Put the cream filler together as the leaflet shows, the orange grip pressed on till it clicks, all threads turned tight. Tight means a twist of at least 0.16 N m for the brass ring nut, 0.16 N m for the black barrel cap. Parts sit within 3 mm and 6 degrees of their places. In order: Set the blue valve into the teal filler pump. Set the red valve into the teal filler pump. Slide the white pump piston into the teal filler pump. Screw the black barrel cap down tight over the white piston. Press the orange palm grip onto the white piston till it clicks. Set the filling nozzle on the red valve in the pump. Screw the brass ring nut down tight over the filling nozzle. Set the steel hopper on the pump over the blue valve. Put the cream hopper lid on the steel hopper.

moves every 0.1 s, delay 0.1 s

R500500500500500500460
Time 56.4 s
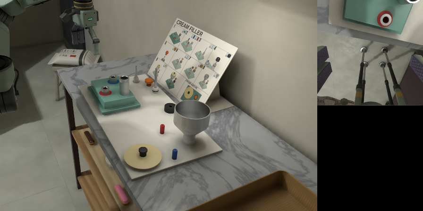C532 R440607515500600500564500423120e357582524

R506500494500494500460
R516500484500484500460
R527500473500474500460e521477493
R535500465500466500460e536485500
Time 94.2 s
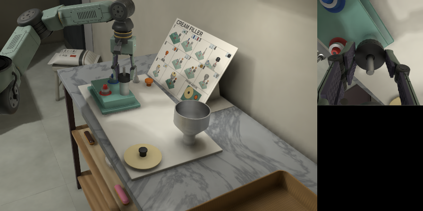C532 R474631513501600500592499462047e388593533

R500502500500561500500e498500500
R500502500500562500500e500506502
R500502500500560499500e502510503
R500502500500556500500e500503501
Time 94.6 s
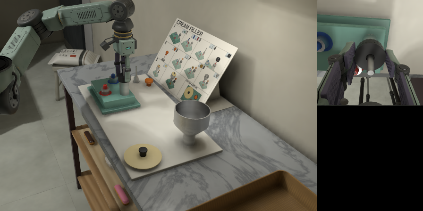C532 R474631513501600499529499404047e389595534

R500502500500536500500
hold
R500502500500503500500
hold
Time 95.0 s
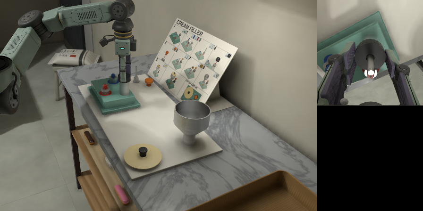C532 R474631513501600499498499400047e389595534

R500502500500501500510
R500501500
R500500500500500500500
hold
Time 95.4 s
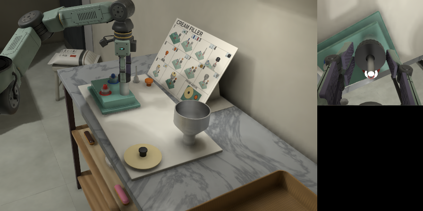C532 R474631513501600499498499400057e389595534

R500498500500496500500
R500499500500476500500e497487496
R500500499500453501500
R500500499500441501500
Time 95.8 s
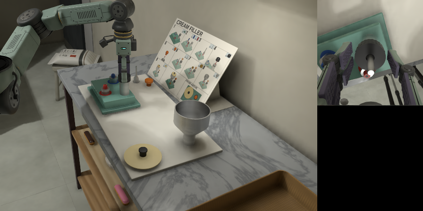C532 R474631513501600500532500405057e387590532

R500500500500441500500
R500500501500440500500e496488495
R500500500500439500500e498493497
R501501500499440500500e501500500
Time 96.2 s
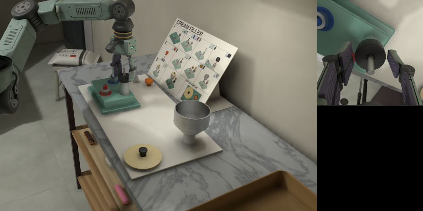C532 R474631513500600500593500463057e386585530

R500500500500440500500e500500500
R500500500500440500500e500502501
R500500500500439500500e499498499
R500500500500439500500e499499500
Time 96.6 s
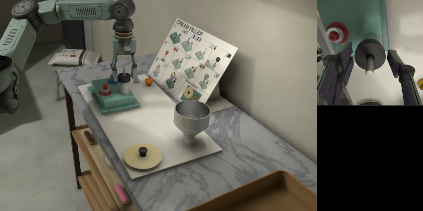C532 R474631513500600500588500547057e386584530

R500500500500439500500e500502501
R500500500500441500500e499500500
R500500500500439500500e500502501
R500500500500440500500e499499500
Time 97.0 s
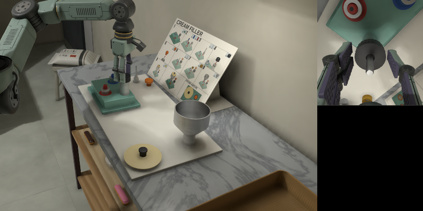C532 R474631513500600500520500598057e386585530

R500500500500440500500e499502501
R500500500500439500500e498497498
R500500500500440500500e499500500
R500500500500439500500e499500500
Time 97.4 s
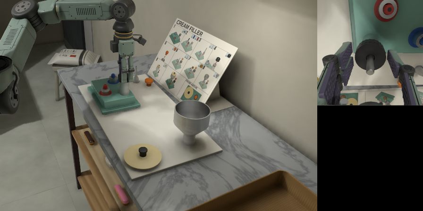C532 R474631513500600500437500578057e386584530

R500500500500441500500e499500500
R500500500500440500500e500502501
R500500500500439500500e499500500
R500500500500439500500e500502501
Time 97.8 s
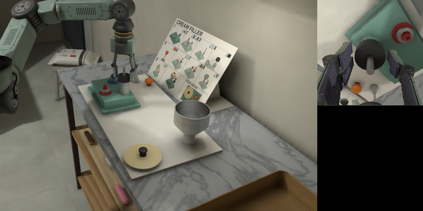C532 R474631513500600500400500502057e386584530

R500500500500441500500e498495498
R500500500500440500500e499497499
R500500500500444500500e499497499
R500500500500463500500
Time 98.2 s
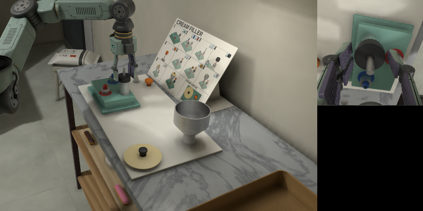C532 R474631513500600500433500426057e386583529

R500500500500486500500
hold
hold
R500500500500500500486
hold
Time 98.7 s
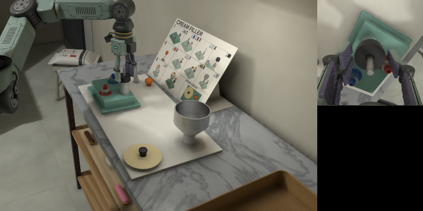C532 R474631513500600500442500418057e386582529

hold
hold
hold
hold
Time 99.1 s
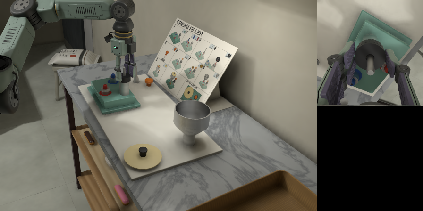C532 R474631513500600500443500418047e386582529

R500500500500504500495
R500500500500525500500
R500500500500547500500
R500500500500558500500
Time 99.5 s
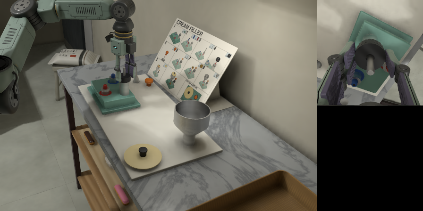C532 R474631513500600500425500434047e387586531

R500500500500560500500e507525509
R500500500500560500500
R500500500500559500500e502508503
R500500500500561500500e500502501
